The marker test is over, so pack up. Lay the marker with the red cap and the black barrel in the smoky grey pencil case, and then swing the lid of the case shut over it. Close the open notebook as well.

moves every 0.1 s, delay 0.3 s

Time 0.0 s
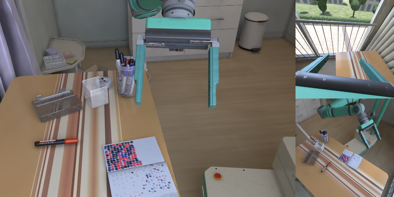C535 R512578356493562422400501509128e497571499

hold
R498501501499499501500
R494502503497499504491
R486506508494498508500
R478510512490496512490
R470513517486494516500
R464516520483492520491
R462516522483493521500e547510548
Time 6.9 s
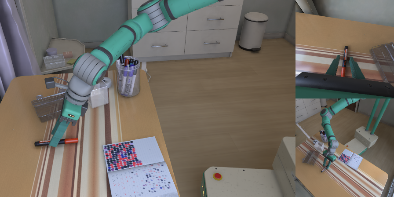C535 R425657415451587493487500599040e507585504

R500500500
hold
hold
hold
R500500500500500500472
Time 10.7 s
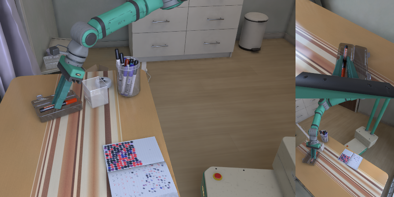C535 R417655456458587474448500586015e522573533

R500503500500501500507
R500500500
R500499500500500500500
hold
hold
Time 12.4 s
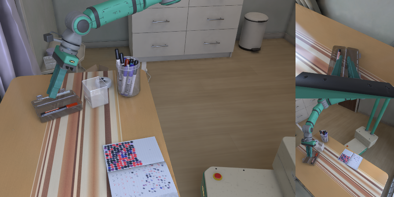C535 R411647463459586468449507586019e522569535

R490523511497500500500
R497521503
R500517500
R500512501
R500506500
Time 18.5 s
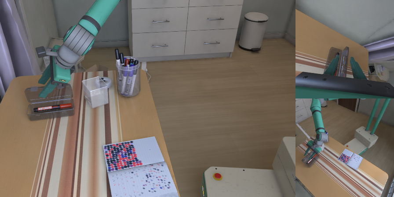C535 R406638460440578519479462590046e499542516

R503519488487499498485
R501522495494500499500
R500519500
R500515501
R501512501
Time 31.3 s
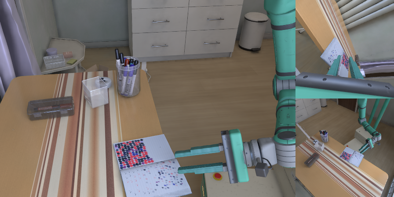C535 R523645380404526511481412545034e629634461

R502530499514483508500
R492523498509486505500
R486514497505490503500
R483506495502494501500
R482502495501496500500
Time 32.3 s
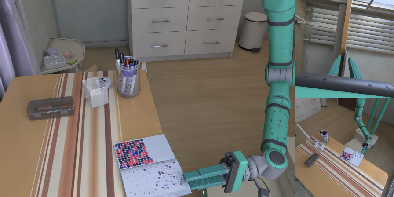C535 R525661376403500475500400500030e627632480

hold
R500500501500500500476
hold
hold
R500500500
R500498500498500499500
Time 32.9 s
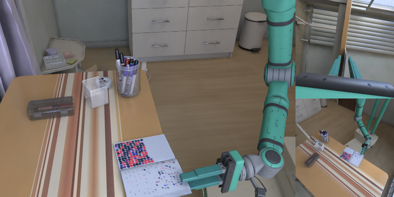C535 R523661376404500474500400500016e627632480

R500496500494500498500
R500491500488500497500
R500486501481500495500
R498480503473500493500
R496476506466500491500
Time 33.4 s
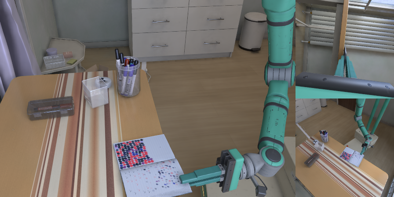C535 R523659376404500474498400506008e627632481

R493474510462501490500
R490475513461501489500
R486478516460500489500
R484481519459501490500
R483486522460501490500
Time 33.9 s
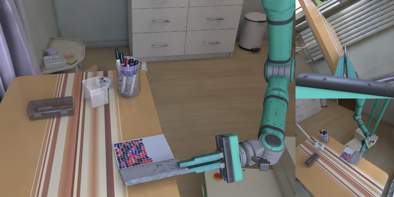C535 R521647379403500475484421559008e628631484

R482491523460501490500
R483495525460501490500
R485500526460501490500
R487504525463501490500
R491507521469501492500
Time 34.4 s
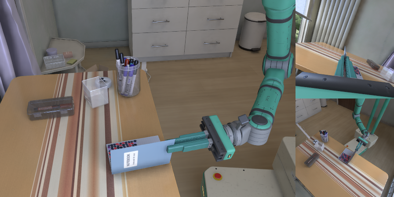C535 R513638389403500475476478595008e629628491

R494507516478500494500
R496505510486500496500
R498504506492501498515
hold
hold
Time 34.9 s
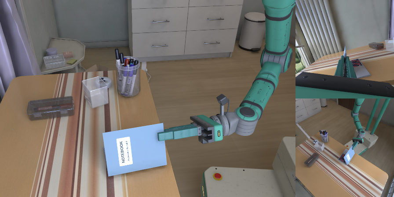C535 R507640402403500475478543588008e629625499

hold
R499501502501500498503
R499505504501500496500
R498511509503501493510
R498518514505501488500e510495501
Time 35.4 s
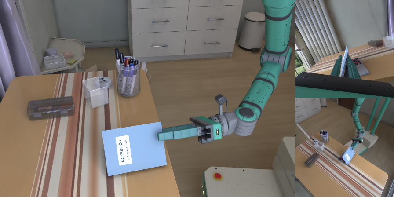C535 R507640402403500476479547586026e629625499

R498522518505501485510
R499524520506502484500
R505519517505502487500
R516509512502502492500
R523497505
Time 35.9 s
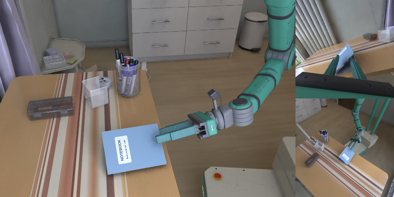C535 R506648408404518478488545589046e633623500

R522482495500502501500
R517472487
R512467482500501502500
R509472484500501502500
R506481489
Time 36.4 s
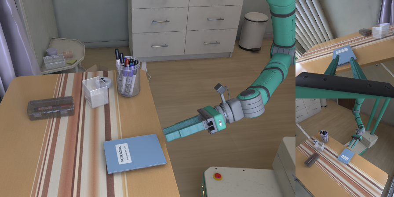C535 R514649413406530482496542591046e639619502

R502489494499500501500
R500495498499500501500
hold
hold
hold
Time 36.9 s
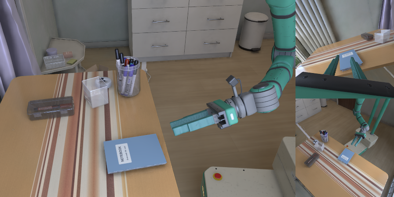C535 R518637406405528483497542591046e638621499

hold
hold
hold
hold
hold
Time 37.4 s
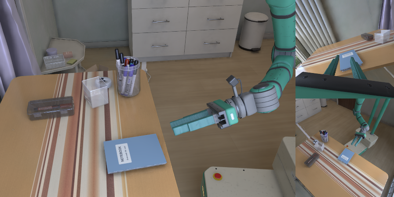C535 R518637406405528483496542591046e639620499

hold
hold
hold
hold
hold
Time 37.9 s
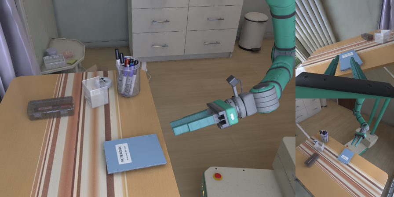C535 R518637406405528483496542591046e638620499

done
